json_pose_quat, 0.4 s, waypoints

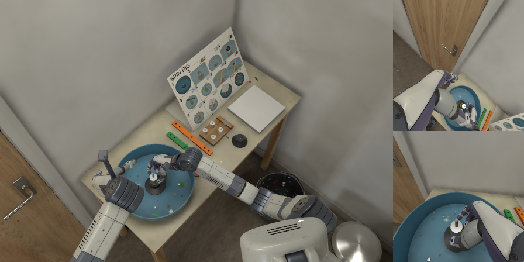R 638 -107 90, 6 55 -83, 98 -17 -5, 26, tips 16 18 124, 15 75 126, 6 44 70, -10 41 60, -22 40 55. L 577 52 493, 38 -68 -63, -56 -71 42, 96, tips 15 12 123, 21 -106 124, 4 -106 125, -13 -107 122, -28 -104 102. Camera 88 241 1470, 35 -39 -85, -74 -67 0
{"right": {"position": [0.638, -0.107, 0.090], "rotation": [0.204, -0.736, -0.611, -0.207], "gripper": 0.026, "thumb": [0.016, 0.018, 0.124], "index": [0.015, 0.075, 0.126], "middle": [0.006, 0.044, 0.070], "ring": [-0.010, 0.041, 0.060], "little": [-0.022, 0.040, 0.055]}, "left": {"position": [0.577, 0.052, 0.493], "rotation": [0.313, 0.877, -0.214, 0.294], "gripper": 0.096, "thumb": [0.015, 0.012, 0.123], "index": [0.021, -0.106, 0.124], "middle": [0.004, -0.106, 0.125], "ring": [-0.013, -0.107, 0.122], "little": [-0.028, -0.104, 0.102]}}

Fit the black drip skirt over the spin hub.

{"right": {"position": [0.630, -0.129, 0.129], "rotation": [0.203, -0.740, -0.606, -0.208], "gripper": 0.038, "thumb": [0.015, 0.010, 0.124], "index": [0.015, 0.083, 0.126], "middle": [0.006, 0.043, 0.073], "ring": [-0.010, 0.040, 0.065], "little": [-0.021, 0.039, 0.059]}}
